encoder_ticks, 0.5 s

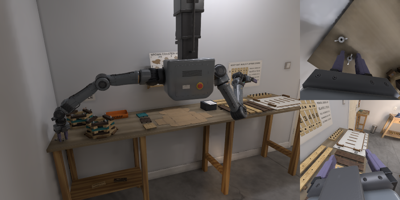R joints -23 18 57 138 4 -75 12, 258 -692 276, 36 -86 -36, -85 -46 25, 94. L joints 52 97 -131 42 -4 47 -60, 53 914 16, 14 10 -98, 62 -79 0, 34. Torso joints 518. Base. Camera -1219 447 620, 95 -14 -28, -15 -99 -5
1788,2257,2693,3617,2098,1197,2185,94,2642,3148,559,2523,1997,2582,1362,34,518,0,0,2048

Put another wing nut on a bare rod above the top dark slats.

1788,2258,2693,3617,2098,1197,2185,94,2640,3149,563,2526,1995,2580,1361,7,518,0,0,2048
